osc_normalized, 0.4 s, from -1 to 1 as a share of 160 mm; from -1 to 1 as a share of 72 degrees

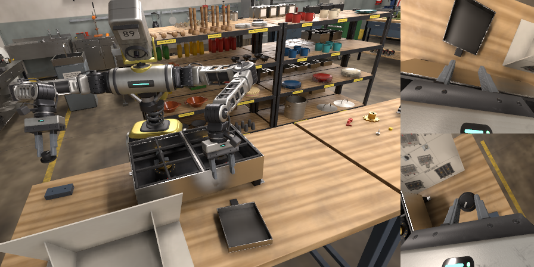R 497 -260 257, 57 5 -82, 9 -100 0, 32. L 532 330 158, 21 8 -98, 33 -94 0, 54. Base. Camera 1186 277 689, -87 -2 -50, 1 100 -6

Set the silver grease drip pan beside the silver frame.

[0.000, 0.000, 0.000, 0.000, 0.000, 0.000, 0.59, 0.106, 0.216, -0.321, -0.038, 0.152, -0.116, 0.01, 0.000, 0.000, 0.000]
